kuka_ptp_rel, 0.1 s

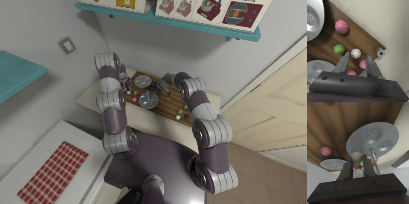R joints -31 49 22 61 45 38 -91, 502 190 99, 3 52 -85, -100 4 -1, 31. L joints 28 53 2 85 0 40 -8, 483 413 74, -1 0 -100, -34 94 0, 50. Torso joints 782. Base. Head 18 57. Camera 10 24 764, 51 16 -84, 30 -95 0

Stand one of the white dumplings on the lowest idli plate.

R: PTP_REL {A1 -0.21, A2 0.58, A3 0.57, A4 -0.57, A5 0.89, A6 -0.56, A7 -1.14}
R: GRIP(29.2)
L: PTP_REL {A1 0.00, A2 -0.06, A3 0.02, A4 0.07, A5 0.00, A6 -0.04, A7 0.00}
